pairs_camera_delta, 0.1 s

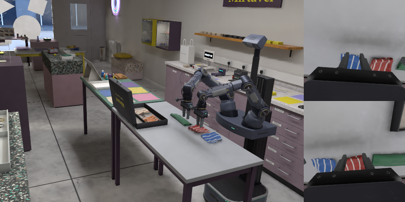R 266 121 2284, -4 95 30, -43 -29 86, 48. L 347 174 2122, -4 95 30, -43 -29 86, 33. Base. Camera 1774, 4 -95 -30

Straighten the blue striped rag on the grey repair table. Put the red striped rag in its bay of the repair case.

R: position x=+33 y=+7 z=+19 rotation rx=+0.0 ry=+0.0 rz=-0.1 grip=+2 | L: position x=+34 y=+8 z=+18 rotation rx=+0.1 ry=+0.0 rz=-0.1 grip=+17 | base forward=+0 left=+0 turn_left=+0.0
